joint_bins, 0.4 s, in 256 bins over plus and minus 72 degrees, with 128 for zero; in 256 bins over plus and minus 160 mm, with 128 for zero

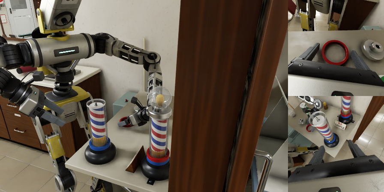R joints 112 70 -112 112 -56 49 -42, 446 -189 1037, 24 66 -71, 94 -34 1, 76. L joints 75 31 -113 72 -53 98 -139, 320 184 818, -82 -9 -56, -11 99 0, 102. Torso joints 411. Base. Camera 1098 -396 1399, -68 60 -42, 66 75 0

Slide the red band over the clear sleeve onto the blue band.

128 128 128 128 128 128 128 175 128 128 128 128 128 128 128 143 128 128 128 128
